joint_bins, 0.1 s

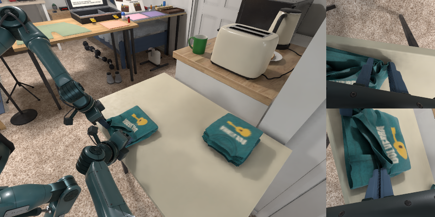R joints 72 49 -95 131 -164 60 5, 457 -75 29, 73 38 -57, 64 -6 77, 3. L joints 117 22 -128 119 -103 54 -88, 432 76 19, 34 -4 -94, 11 99 0, 31. Torso joints 261. Base. Camera 287 -451 553, 50 55 -67, 75 -66 3

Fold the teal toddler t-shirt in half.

128 128 128 128 128 128 128 5 128 127 129 127 128 128 128 48 128 128 128 128
